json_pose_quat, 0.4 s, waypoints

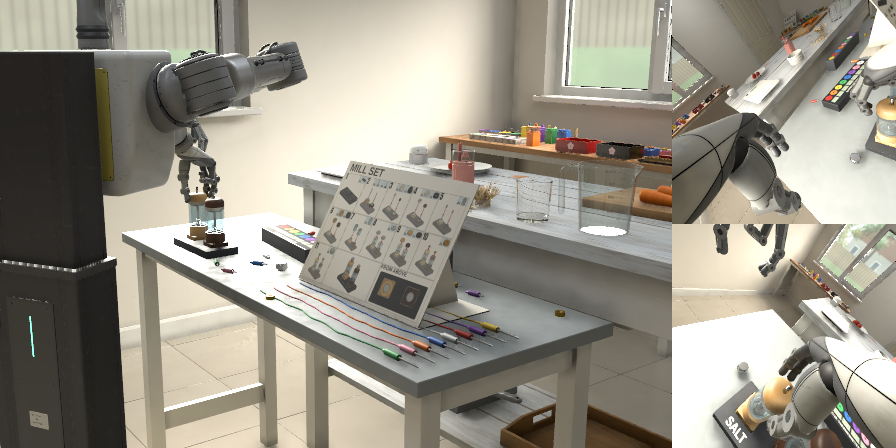R 530 84 139, 0 0 -100, 97 -23 0, 60, tips 12 12 134, 25 88 135, 6 89 135, -11 45 68. L 702 235 221, -3 -1 -100, -53 85 0, 61, tips 12 -12 134, 25 -89 135, 7 -89 135, -11 -44 71. Base. Camera -1281 -1116 529, 89 39 -22, 40 -92 0
{"right": {"position": [0.530, 0.084, 0.139], "rotation": [0.000, -0.785, -0.619, 0.001], "gripper": 0.060, "thumb": [0.012, 0.012, 0.134], "index": [0.025, 0.088, 0.135], "middle": [0.006, 0.089, 0.135], "ring": [-0.011, 0.045, 0.068]}, "left": {"position": [0.702, 0.235, 0.221], "rotation": [0.015, 0.278, -0.960, 0.003], "gripper": 0.061, "thumb": [0.012, -0.012, 0.134], "index": [0.025, -0.089, 0.135], "middle": [0.007, -0.089, 0.135], "ring": [-0.011, -0.044, 0.071]}, "base": [0.000, 0.000, 0.000]}

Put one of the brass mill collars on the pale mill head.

{"right": {"position": [0.533, 0.047, 0.189], "rotation": [0.000, -0.801, -0.598, 0.001], "index": [0.026, 0.088, 0.135], "middle": [0.007, 0.089, 0.135], "ring": [-0.011, 0.044, 0.071]}}
